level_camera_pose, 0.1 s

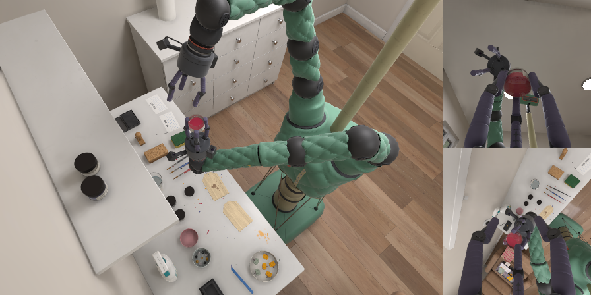R -85 619 517, -33 91 -24, -15 20 97, 70. L -46 684 464, 0 -100 1, 4 -1 -100, 45. Camera 1312, 3 87 50, 100 -4 0
R479655379467591476485520597070 L489671366500400501504499400045

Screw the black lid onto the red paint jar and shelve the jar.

R471662390471593479483517597070 L494670358501400500487500401036
